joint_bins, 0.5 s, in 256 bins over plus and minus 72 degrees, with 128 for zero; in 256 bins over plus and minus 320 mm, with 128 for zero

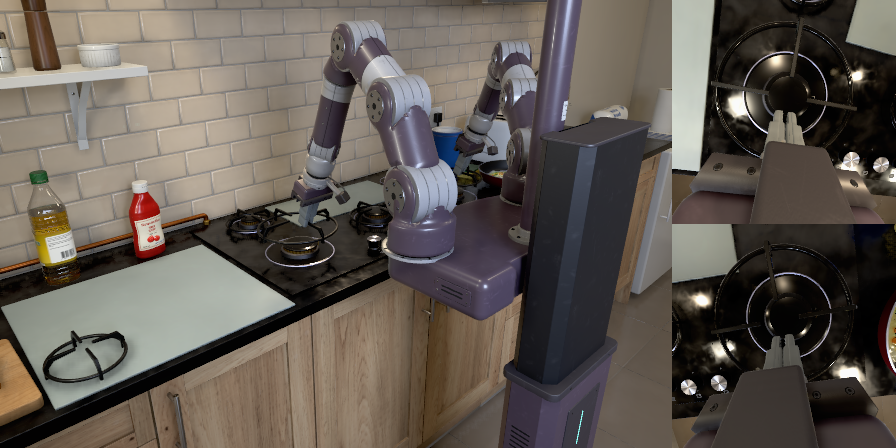R joints 43 53 -3 84 28 33 -66, 504 -522 1026, 37 0 -93, 1 -100 0, 6. L joints -12 27 17 109 -42 6 53, 500 116 1024, 38 0 -93, 1 -100 1, 6. Torso joints 803. Base. Camera -511 862 1523, 71 -59 -38, -65 -76 -2

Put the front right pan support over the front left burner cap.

128 128 128 128 128 128 128 0 128 128 128 128 128 128 128 0 128 128 128 128
